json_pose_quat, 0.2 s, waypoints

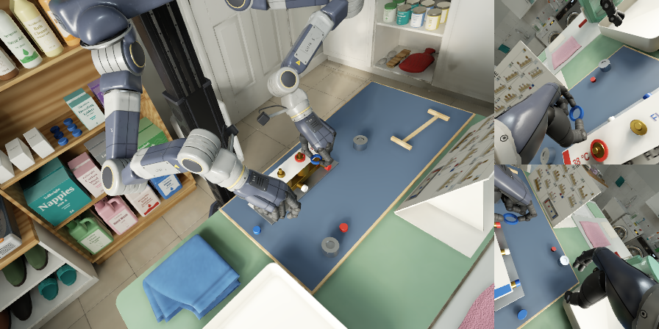R 542 -170 188, 0 0 -100, 82 57 0, 52, tips 15 13 124, 24 80 125, 6 80 126, -10 40 66, -21 39 60. L 481 41 128, 0 0 -100, -100 6 -1, 16, tips 18 -25 107, 17 -67 108, 6 -45 64, -10 -42 58, -21 -41 53. Base. Camera 894 -388 780, -62 33 -71, 64 74 -22
{"right": {"position": [0.542, -0.170, 0.188], "rotation": [0.002, -0.463, -0.887, 0.000], "gripper": 0.052, "thumb": [0.015, 0.013, 0.124], "index": [0.024, 0.080, 0.125], "middle": [0.006, 0.080, 0.126], "ring": [-0.010, 0.040, 0.066], "little": [-0.021, 0.039, 0.060]}, "left": {"position": [0.481, 0.041, 0.128], "rotation": [0.001, -0.687, 0.726, -0.002], "gripper": 0.016, "thumb": [0.018, -0.025, 0.107], "index": [0.017, -0.067, 0.108], "middle": [0.006, -0.045, 0.064], "ring": [-0.010, -0.042, 0.058], "little": [-0.021, -0.041, 0.053]}, "base": [0.000, 0.000, 0.000]}

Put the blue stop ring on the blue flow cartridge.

{"right": {"rotation": [0.000, -0.465, -0.885, 0.000], "thumb": [0.016, 0.013, 0.125], "ring": [-0.010, 0.041, 0.066]}, "left": {"position": [0.428, -0.024, 0.146], "rotation": [-0.002, -0.689, 0.724, -0.003], "gripper": 0.000, "thumb": [0.017, -0.027, 0.106], "index": [0.018, -0.063, 0.106], "ring": [-0.010, -0.042, 0.057], "little": [-0.021, -0.040, 0.054]}, "base": [0.000, 0.000, 0.001]}
